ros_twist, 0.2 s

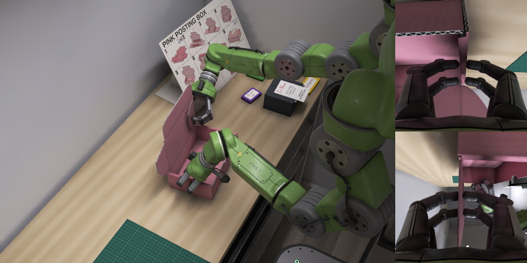R 591 -40 136, -10 90 -42, -99 -10 1, 3, tips 18 -9 128, 18 10 128, -18 10 129, -18 -11 128. L 506 123 67, 45 4 -89, -6 100 2, 10, tips 18 15 129, 18 -12 128, -18 -11 128, -18 15 129. Base. Camera 24 890 1287, 34 -58 -74, -87 -50 0

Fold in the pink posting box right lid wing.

right_twist: {linear: {x: 0.000, y: 0.000, z: 0.000}, angular: {x: 0.00, y: 0.00, z: 0.00}}
right_gripper: {position: 0.000}
right_thumb: {thumb_x: 0.000, thumb_y: 0.005, thumb_z: -0.005}
right_index: {index_x: 0.000, index_y: -0.010, index_z: -0.007}
right_middle: {middle_x: 0.000, middle_y: -0.007, middle_z: -0.005}
right_ring: {ring_x: 0.000, ring_y: 0.005, ring_z: -0.003}
left_twist: {linear: {x: -0.006, y: 0.023, z: 0.091}, angular: {x: -0.05, y: 0.71, z: -0.54}}
left_gripper: {position: 0.012}
left_thumb: {thumb_x: 0.000, thumb_y: 0.000, thumb_z: 0.000}
left_index: {index_x: 0.000, index_y: 0.000, index_z: 0.000}
left_middle: {middle_x: 0.000, middle_y: 0.000, middle_z: 0.000}
left_ring: {ring_x: 0.000, ring_y: 0.000, ring_z: 0.000}
cmd_vel: {linear: {x: 0.000, y: 0.000}, angular: {z: 0.00}}
